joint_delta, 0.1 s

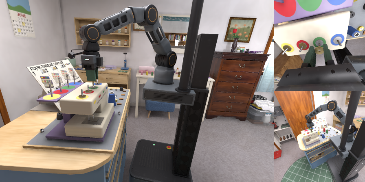R joints -52 35 81 0 64 42, 389 414 253, 0 0 -100, 16 -99 0, 25. Torso joints 579. Base. Camera 71 963 406, 18 -93 -33, -98 -20 5

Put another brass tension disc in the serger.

R501503504500493498490 B500500500
